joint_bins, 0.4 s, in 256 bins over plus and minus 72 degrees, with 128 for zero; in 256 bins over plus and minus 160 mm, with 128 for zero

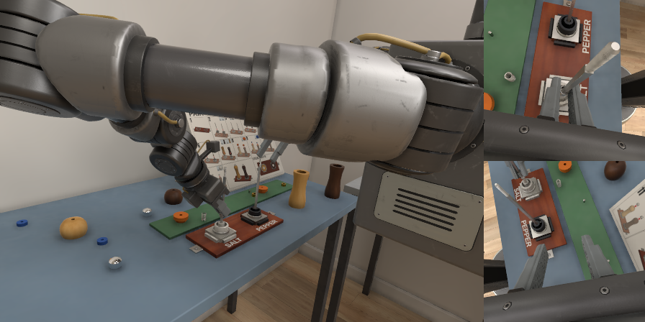R joints 110 36 -119 113 -28 13 -92, 510 -82 164, 6 64 -77, 100 -9 0, 47. L joints 98 49 -118 120 -31 11 -112, 444 154 79, -3 -64 -76, -100 5 0, 12. Torso joints 730. Camera -19 605 392, 65 -71 -28, -72 -69 9

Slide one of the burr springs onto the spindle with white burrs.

128 128 128 128 128 128 128 108 125 127 127 126 129 127 126 18 128
